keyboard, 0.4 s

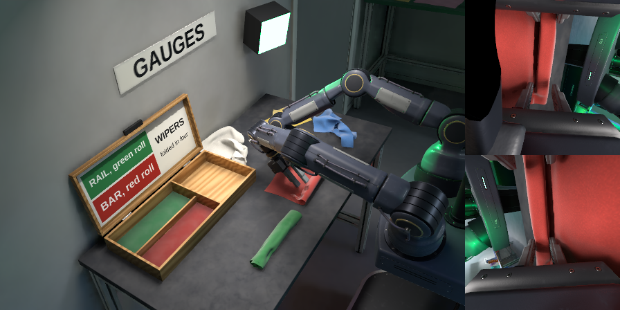R 255 1040 1232, 65 62 -44, -51 79 35, 28. L 171 1022 1137, 60 69 -40, 58 -72 -39, 36. Base. Camera 1068, -4 62 79, 100 7 0

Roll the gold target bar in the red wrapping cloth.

R> x20 L> d4 r9 s3 i8 j13
